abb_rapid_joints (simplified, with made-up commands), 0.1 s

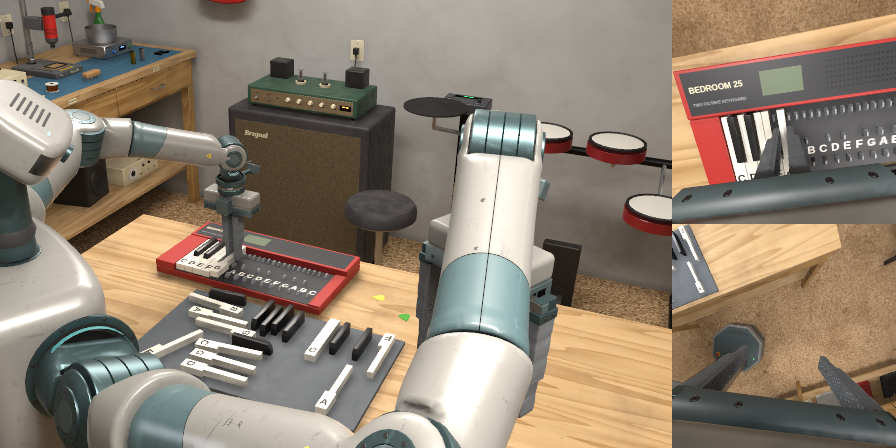R joints 165 72 -128 110 -58 115 -142, 387 -479 1273, 0 0 -100, 0 -100 0, 128. L joints 98 53 -114 73 -80 74 44, 676 497 906, 0 0 -100, 44 -90 0, 11. Torso joints 709. Base. Camera -162 -900 1776, 57 69 -44, 78 -63 2
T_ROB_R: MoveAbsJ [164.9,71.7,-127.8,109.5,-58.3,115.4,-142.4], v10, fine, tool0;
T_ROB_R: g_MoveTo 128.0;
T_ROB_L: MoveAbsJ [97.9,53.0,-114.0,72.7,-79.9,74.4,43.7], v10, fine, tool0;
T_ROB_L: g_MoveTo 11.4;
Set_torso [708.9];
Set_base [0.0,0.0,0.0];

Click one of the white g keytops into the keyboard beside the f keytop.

T_ROB_R: MoveAbsJ [164.8,71.6,-127.8,109.5,-58.3,115.3,-142.4], v10, fine, tool0;
T_ROB_L: MoveAbsJ [96.4,52.7,-114.0,72.1,-80.2,73.0,43.5], v80, fine, tool0;
T_ROB_L: g_MoveTo 0.0;
